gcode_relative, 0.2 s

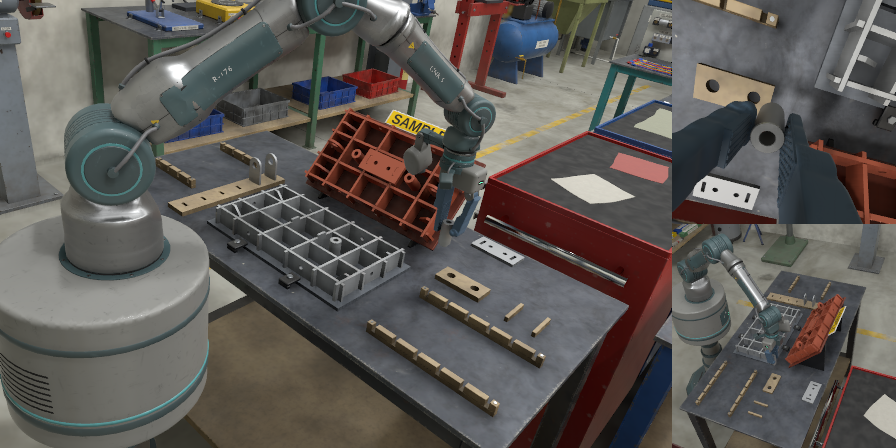R 537 -411 119, 0 0 -100, 25 97 0, 25. Base. Camera -545 -656 692, 80 36 -49, 47 -88 12

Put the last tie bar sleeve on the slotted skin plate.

G91 G1 X-7.4 Y47.4 Z2.4 A0.0 B0.0 C0.0 S0.3
